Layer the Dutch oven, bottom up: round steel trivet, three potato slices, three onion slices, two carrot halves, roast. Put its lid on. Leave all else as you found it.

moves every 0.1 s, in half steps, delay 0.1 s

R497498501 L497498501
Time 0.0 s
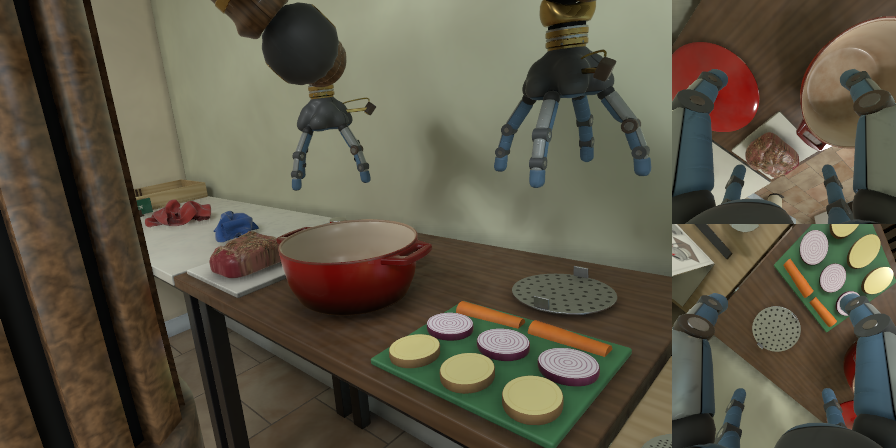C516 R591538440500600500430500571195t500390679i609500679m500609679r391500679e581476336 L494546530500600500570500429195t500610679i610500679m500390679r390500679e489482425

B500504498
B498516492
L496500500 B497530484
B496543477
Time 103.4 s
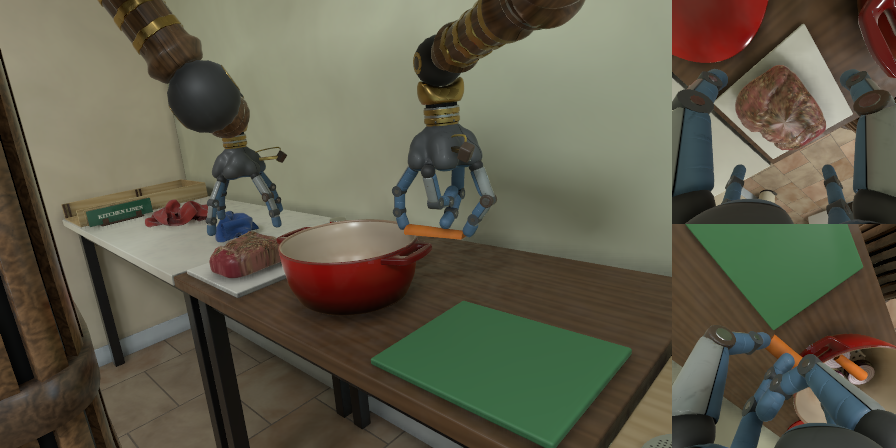C516 R542562453500600500423500564110t500460678i475500614m500590678r506500665e554467350 L437569540500600500576500435195t500610679i610500679m500390679r390500679e449496436

R428498573500494500500
R428500573502494501500
R428500573503494499500
R428502573501492498500e475502585
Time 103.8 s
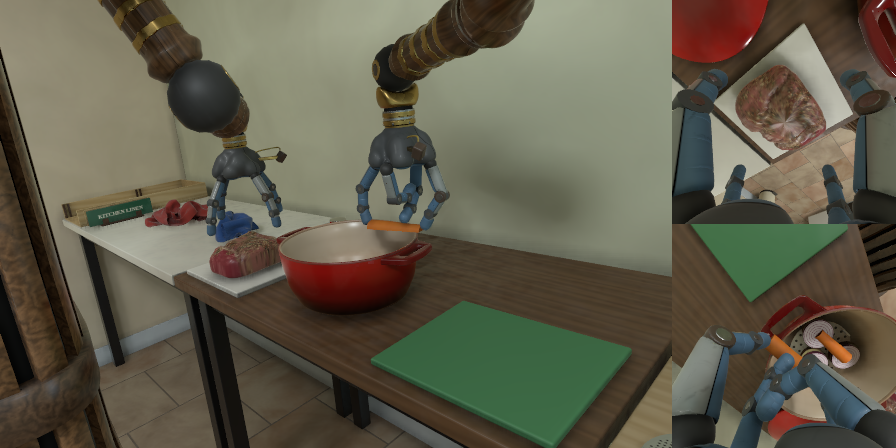C516 R526563470499600500420500560110t500460678i475500614m500590678r506500665e550470368 L437569540500600500576500435195t500610679i610500679m500390679r390500679e449495436

R431508573500494500500e471500587
R436526569502494501500e462506580
R442548558503494499500
R460570539503494499500
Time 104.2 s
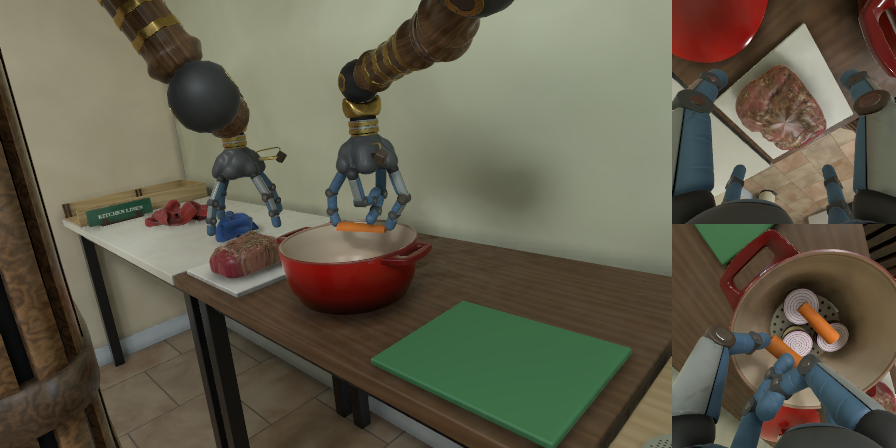C516 R511567486500600499417500556110t500460678i475500614m500590678r506500665e542471388 L437569540500600500576500435195t500610679i610500679m500390679r390500679e449496436

R475584522503494499500
R490576508
R498560499
R502540497e487508506
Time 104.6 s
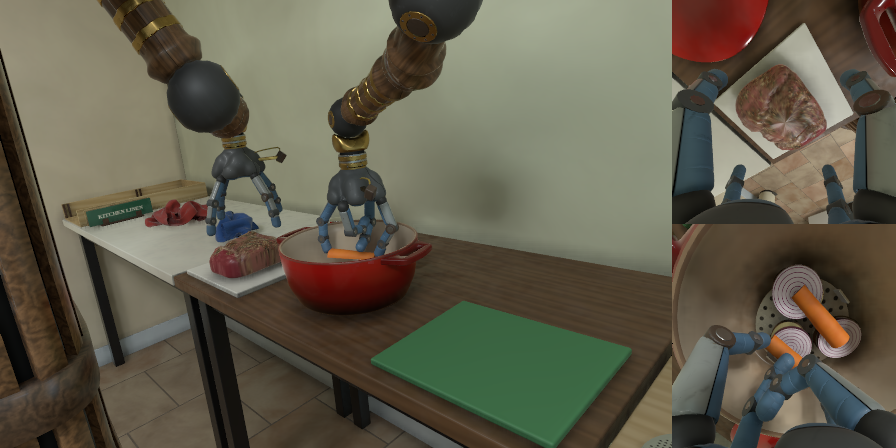C516 R506584491500600499415501553110t500460678i475500614m500590678r506500665e532475397 L437569540500600500576500435195t500610679i610500679m500390679r390500679e449496436

R500526496
hold
R499502497502500501500
hold
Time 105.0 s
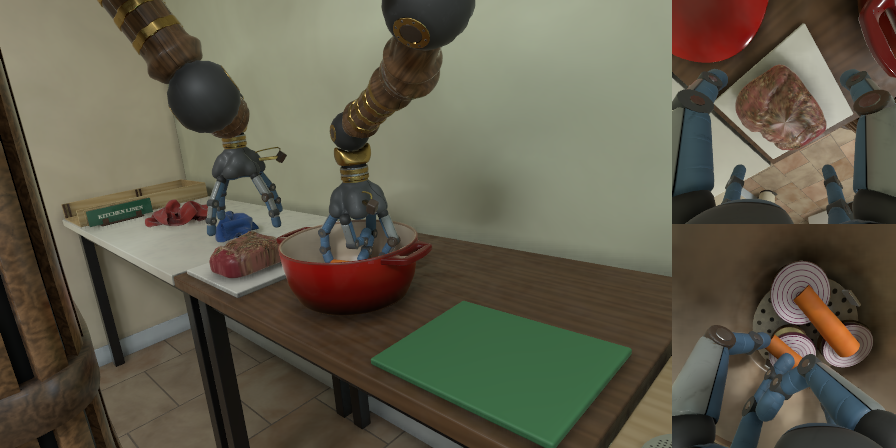C516 R507589491500600500415500553110t500460678i475500614m500590678r506500665e530477398 L437569540500600500576500435195t500610679i610500679m500390679r390500679e449496436

hold
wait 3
R500498496
hold
hold
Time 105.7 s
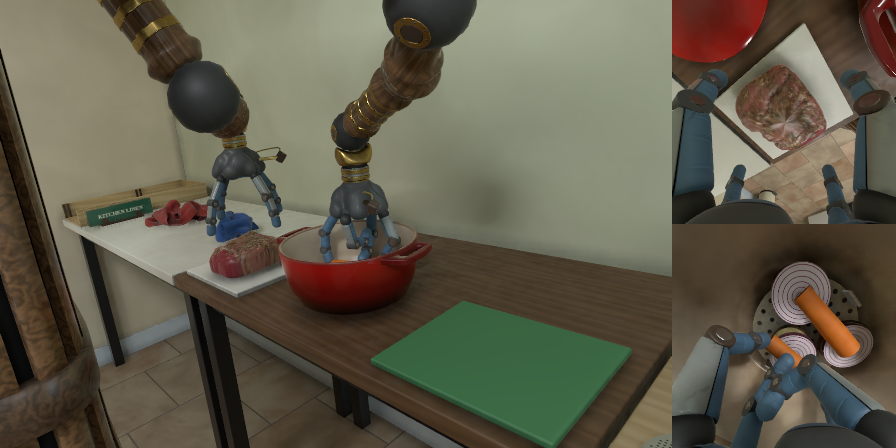C516 R507589490500600500415500553110t500460678i475500614m500590678r506500665e530477398 L437569540500600500576500435195t500610679i610500679m500390679r390500679e449496436

hold
Rt500489500m500490501
Rt500490499m500488501
Rt500491499m500488501
Rt500490499m500490501
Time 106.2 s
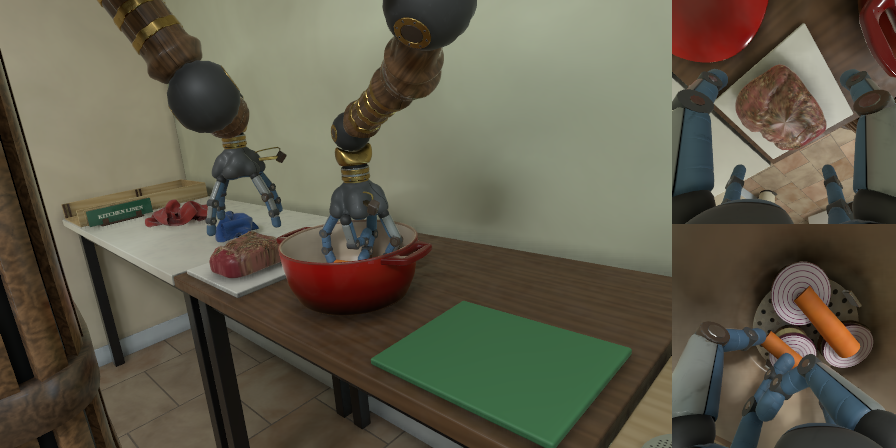C516 R507589490500600500415500553113t500450678i475500614m500583679r506500665e530477397 L437569540500600500576500435195t500610679i610500679m500390679r390500679e449496436

Rt500487500m500495501
Rt500487500m500501500
Rt500497501m500506499
Rt500504501m500507499
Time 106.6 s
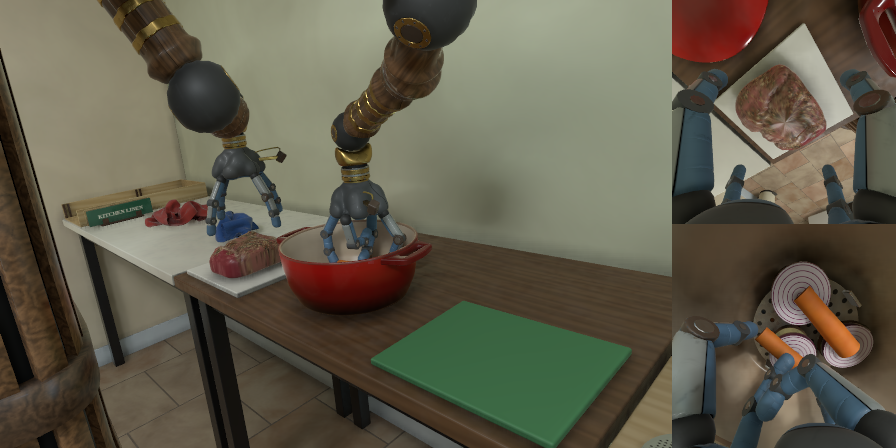C516 R507589490500600500415500553122t500437678i475500614m500578680r506500665e530477397 L437569540500600500576500435195t500610679i610500679m500390679r390500679e449496436

Rt500505501
Rm500503500
hold
Rt500499500
R499494497 L499502497
R499480497 L495518497500508500500
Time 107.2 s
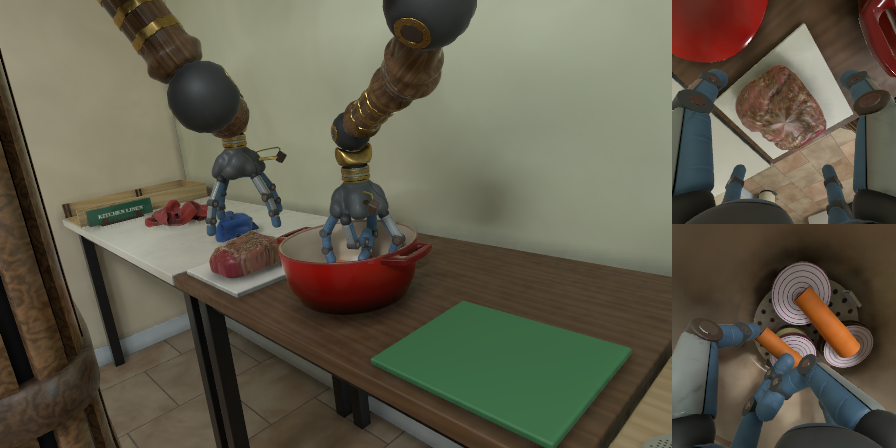C516 R507589490500600500415500553123t500441679i475500614m500584679r506500665e530477397 L437569540500600500576500435195t500610679i610500679m500390679r390500679e449496436

R500460496 L489538498500514500500
R504436489 L492564498
R509420477e541476474 L497582498501502498500
R522420460 L498578496
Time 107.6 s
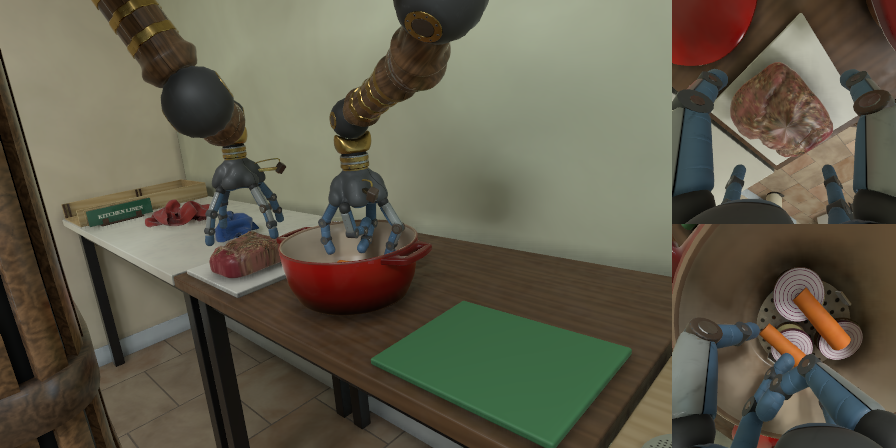C516 R507581490500600500415500553124t500440679i475500614m500584679r507500665e534475394 L435578540500600500572500430195t500610679i610500679m500390679r390500679e446497437

R531428441 L500562496
R537446427 L500544496
R543466416 L499530497
R546484411e536488417 L498514499
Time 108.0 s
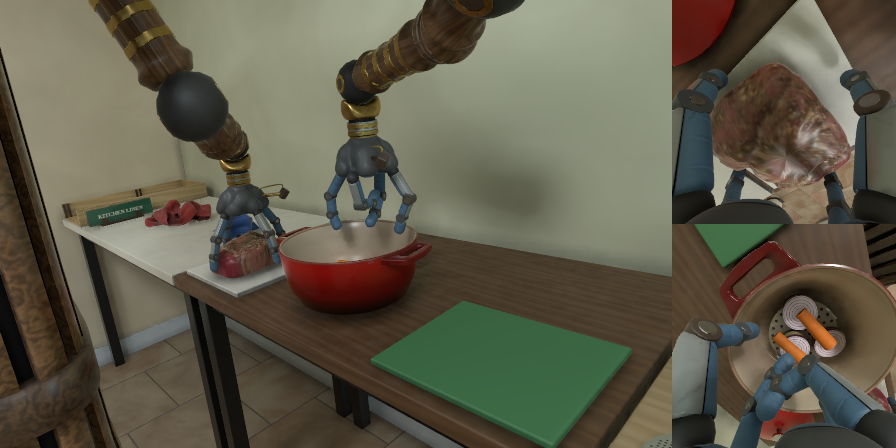C516 R514565478500600501415499553124t500440679i475500614m500584679r507500665e545472380 L435593540500600499572500430195t500610679i610500679m500390679r390500679e443499439

R547494409
R548498408
R547498409 Lr502500501
R547498409 L498500499
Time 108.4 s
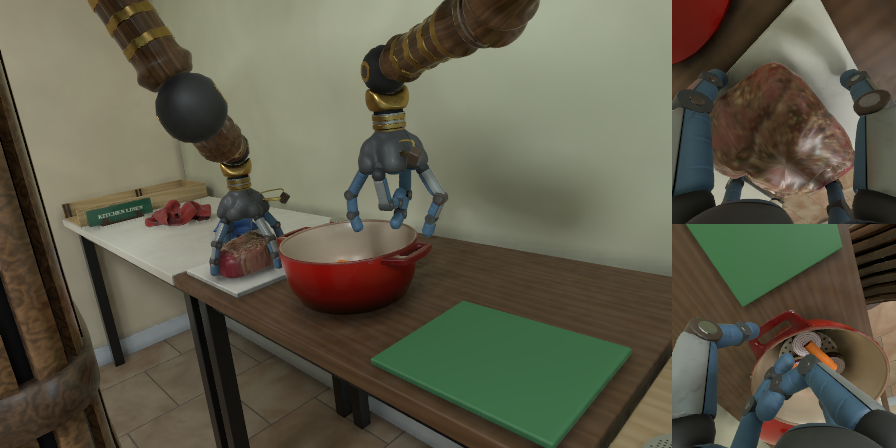C516 R525563458500600501415499553124t500440679i475500614m500584679r506500665e551470360 L435595540500600500572500430195t500610679i610500679m500390679r389500678e443499439

R547496409
R545496410e516472419
R544494412 Lr502500501
R546494411
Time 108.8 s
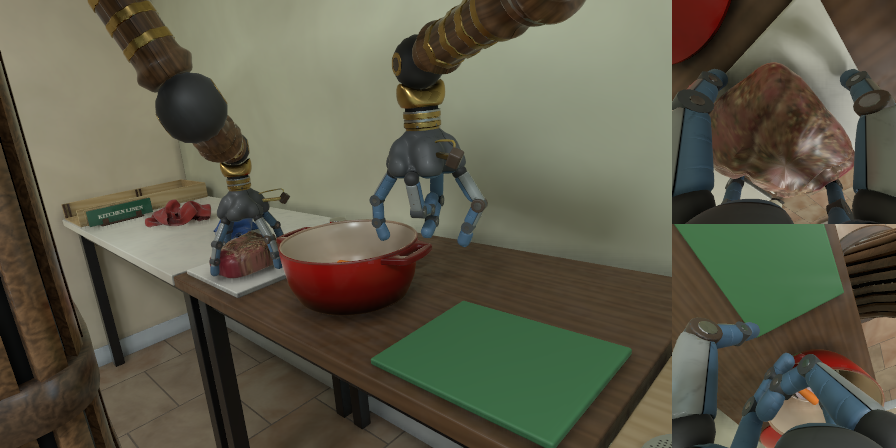C516 R535563438500600501415499553124t500440679i475500614m500584679r506500665e555465339 L435595540500600500572500430195t500610679i610500679m500390679r389500679e443499439

R545494413 Lr503500501
R543492416
R538492425
R529494443
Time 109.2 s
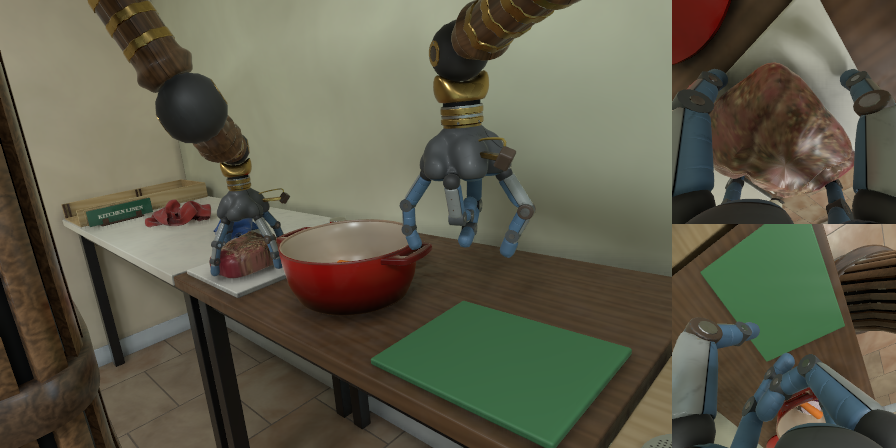C516 R546561419500600501415499553124t500440679i475500614m500584679r506500665e555458320 L435595540500600500572500430195t500610679i610500679m500390679r390500679e443499439

R520496463
R509496482
hold
hold
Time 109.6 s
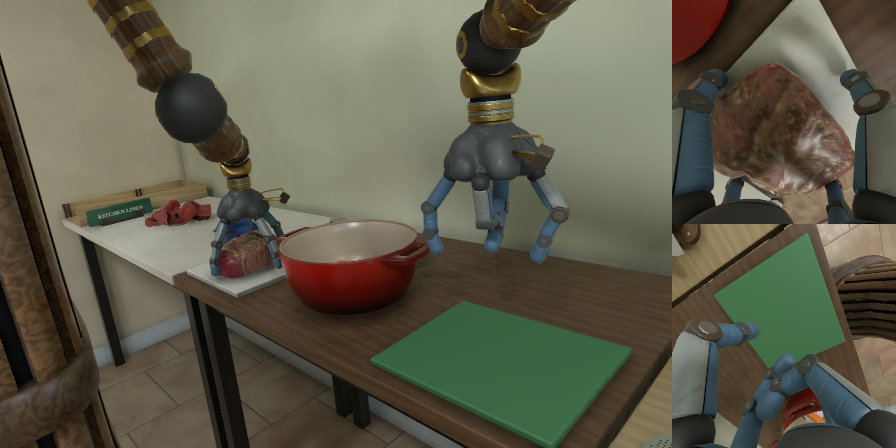C516 R551560410499600501415499553124t500440679i475500614m500584679r506500665e554454311 L435595540500600500572500430195t500610679i610500679m500390679r390500679e443499439

hold
hold
hold
R496500502
hold
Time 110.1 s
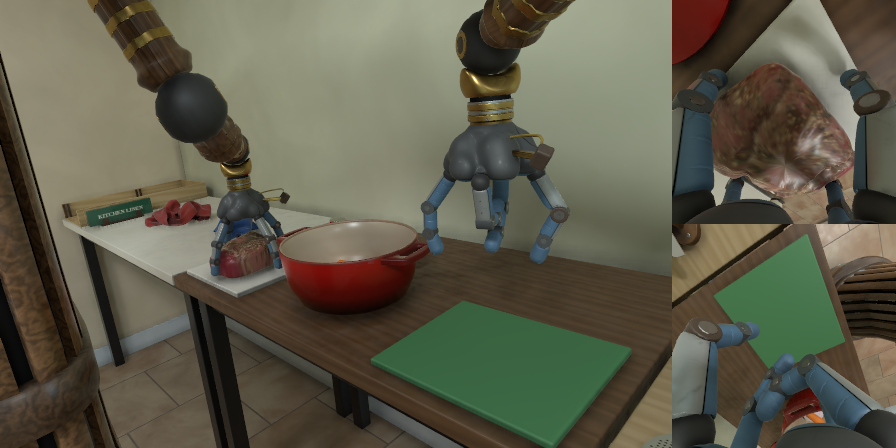C516 R551561410499600500415499553124t500440679i475500614m500584679r506500665e555454312 L435595540500600500572500430195t500610679i610500679m500390679r390500679e443499439

R496498502
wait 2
Lt500497500i495500501m500505501r505500501
Lt500475508i484500505m500516505r516500505
Lt500475507i484500505m500516505r516500505
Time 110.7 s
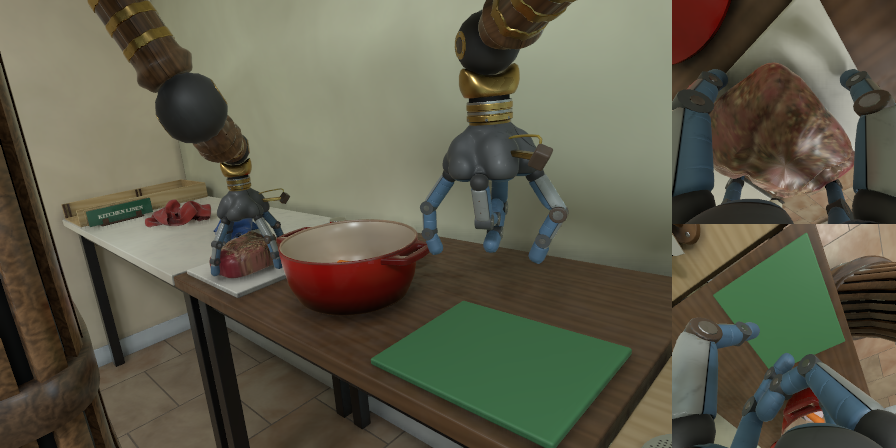C516 R551561410499600500415499553124t500440679i475500614m500584679r506500665e555454312 L435595540500600500572500430195t500609679i609500679m500391679r391500679e443499439

Lt500475506i484500504m500516504r516500504
Lt500482502i483500503m500517503r517500504
Lt500486501i483500503m500517502
Lt500488500i483500503m500517502r517500504
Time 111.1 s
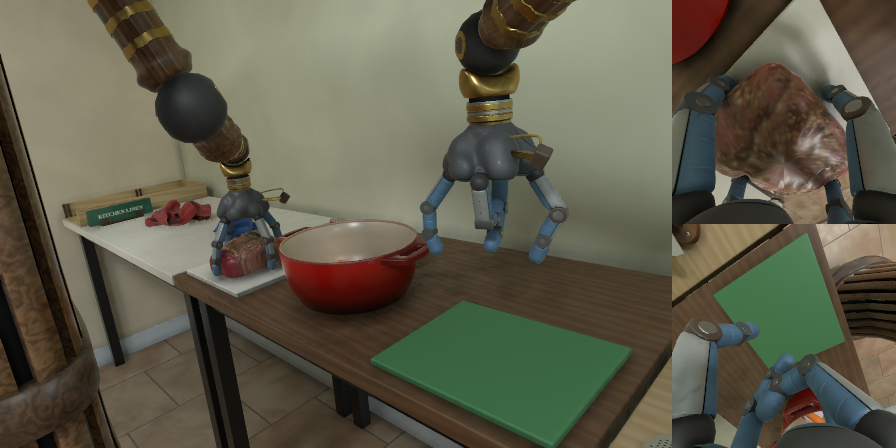C516 R551561410499600500415499553124t500440679i475500614m500584679r506500665e555454312 L435595540500600500572500430150t500580686i599500682m500410684r396500680e443499439

Lt500490499i483500503m500517501
Lt500490499m500517501
Lt500490499i483500503m500517501
Lt500488498m500517500
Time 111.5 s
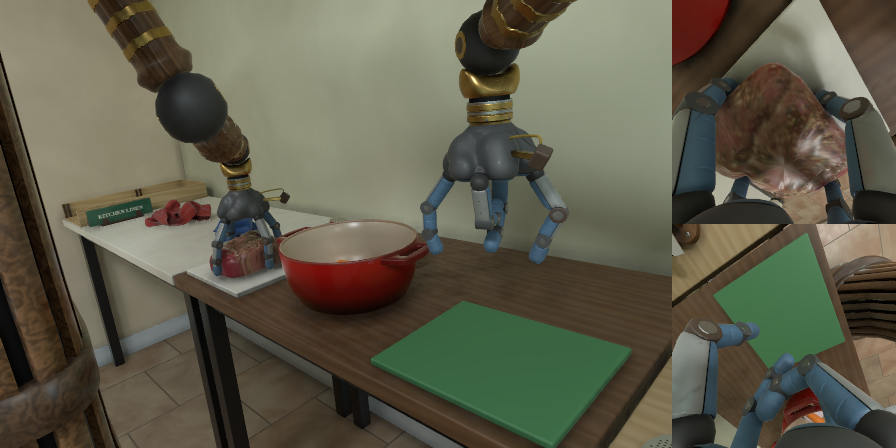C516 R551561410499600500415499553124t500440679i475500614m500584679r506500665e555454312 L435595540500600500572500430132t500572686i596500682m500421686r397500681e443499439

Lt500487498
L497498501t500487498i483500503
L498490499t500486498
L498480499t500486498e499500497
L498464499500496500500t500485497r517500504e505496496
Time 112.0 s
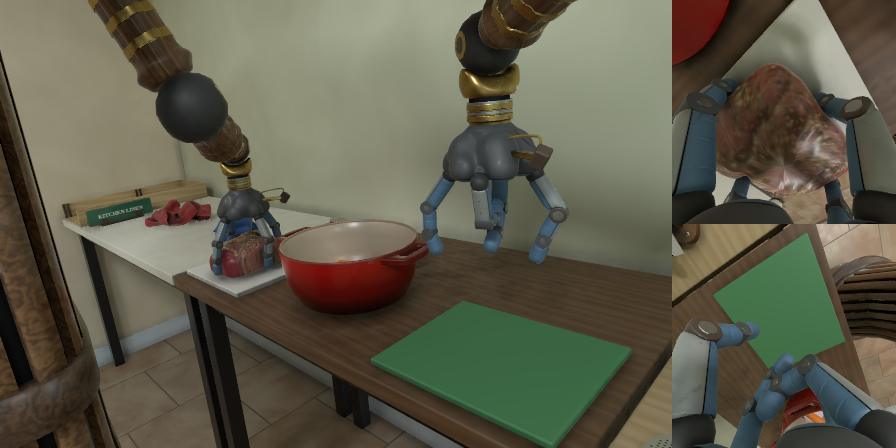C516 R551561410499600500415499553124t500440679i475500614m500584679r506500665e555454312 L436595540500600500572500430126t500568685i595500683m500423686r397500681e443499439

L502446497500492500500i483500503
L507422492500482500500t500485497
L510394487500472500500t500485497r517501504
L517384483500468500500t500484496
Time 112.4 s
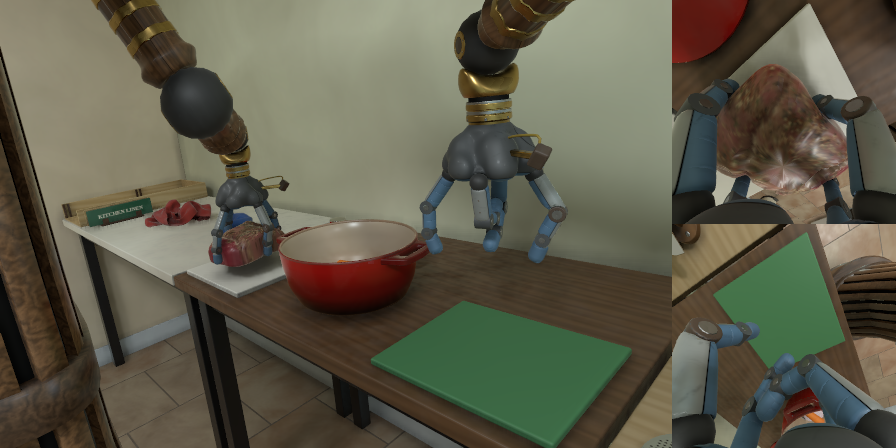C516 R551560410499600500415500553124t500440679i475500614m500584679r506500665e555454312 L436585539500600500577500436124t500565684i594499684m500422686r399499681e447497437

L527392474500466500500e558458477
L546412458499464502500t500484496
L562432444499464502500
L575456433499464502500
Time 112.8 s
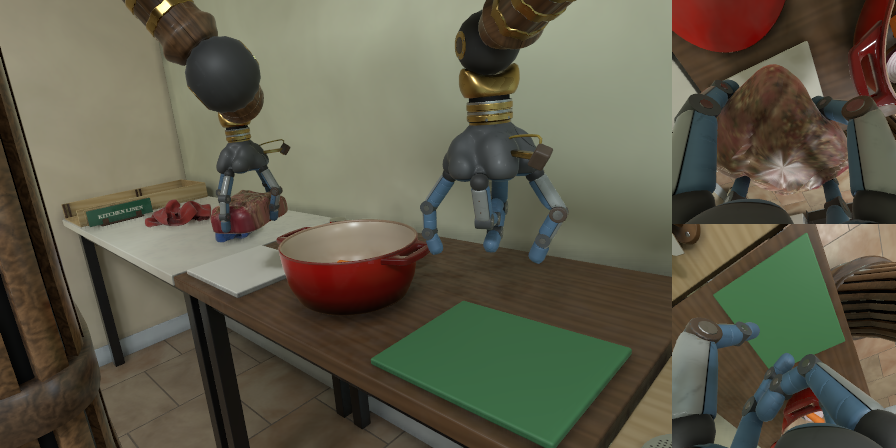C516 R551561410499600500415499553124t500440679i475500614m500584679r506500665e555454312 L443563533501600500591500458122t500562682i594498684m500421686r400499682e461487430

L578476428499464502500r517501503
L581486427499464502500
R496498500 L579496426499464502500e534436436
L579496426499464502500e527436439
